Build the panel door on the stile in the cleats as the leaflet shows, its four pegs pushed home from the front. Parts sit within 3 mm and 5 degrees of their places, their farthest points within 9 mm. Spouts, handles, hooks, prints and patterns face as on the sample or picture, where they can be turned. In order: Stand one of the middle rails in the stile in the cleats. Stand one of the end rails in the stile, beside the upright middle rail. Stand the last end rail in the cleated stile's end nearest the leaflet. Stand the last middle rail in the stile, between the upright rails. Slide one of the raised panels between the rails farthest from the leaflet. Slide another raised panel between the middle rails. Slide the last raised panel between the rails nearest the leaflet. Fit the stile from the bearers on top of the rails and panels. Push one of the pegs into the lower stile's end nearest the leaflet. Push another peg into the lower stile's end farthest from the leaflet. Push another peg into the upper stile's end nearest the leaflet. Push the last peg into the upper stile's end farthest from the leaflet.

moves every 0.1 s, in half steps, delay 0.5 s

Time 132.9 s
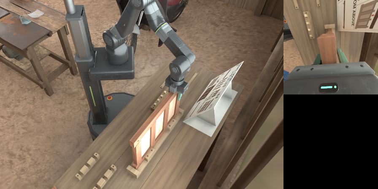C551 R541766461500600500582500442042e499654525

hold
hold
hold
hold
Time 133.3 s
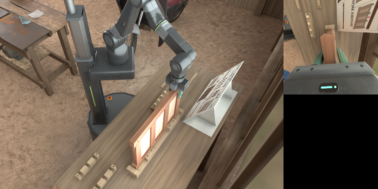C551 R541761461500600500582500442042e497653526

R485500484
R469502463
R455502443
R449502432
R444504425
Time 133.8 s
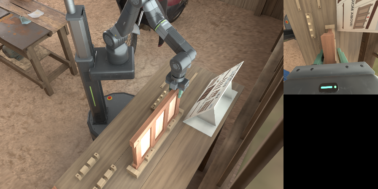C551 R541761461500600500582500442042e497653527

R443504423
R444504425
R443502426
R443504426
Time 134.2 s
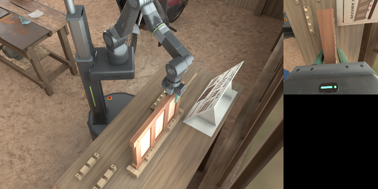C551 R533761450500600500582500442042e495655520

R443504423
R443504423
R444502425
R444502425
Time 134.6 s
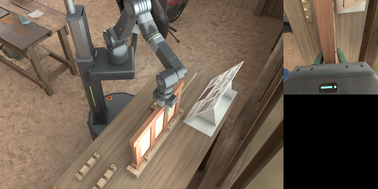C551 R521762433500600500582500442042e492660510

R444504425
R446504426
R449504432
R461510448
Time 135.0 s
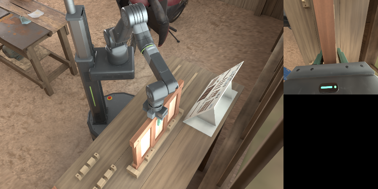C551 R509763416500600500582500442042e488667498

R474518466
R488520486
R497524497
R499528501
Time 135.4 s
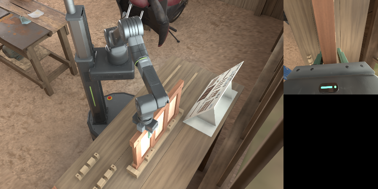C551 R497764400500600500582500442042e484677487

R499536501
hold
R499534501
R499520501
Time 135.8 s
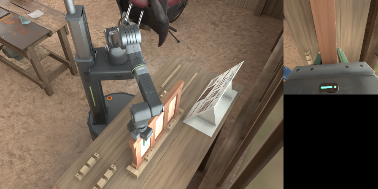C551 R494767395500600499582499442042e483681483

R499504501
R499486501
R499470501
R500466506
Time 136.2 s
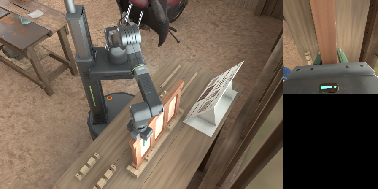C551 R494767395501600499582499442042e483682483

R502476507
R502488504
R500492503
hold
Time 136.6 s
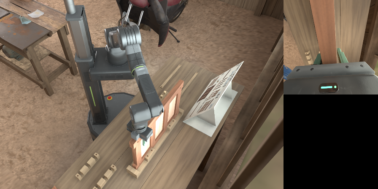C551 R494764394500600500582500442042e482681484

hold
hold
R501516501
R501532501
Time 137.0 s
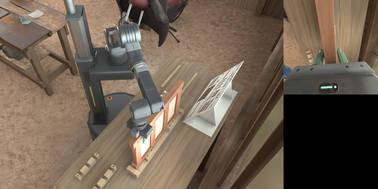C551 R494761395500600500582500442042e482679485

R500532503
R500520503
R499512501
R499508501
hold
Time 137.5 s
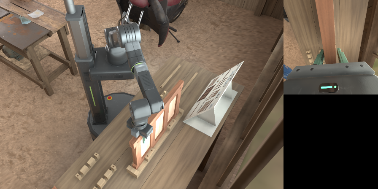C551 R494763395500600500582500442042e482680484

hold
R500508503500500500460
R500508503500500500460
R500508503500500500460
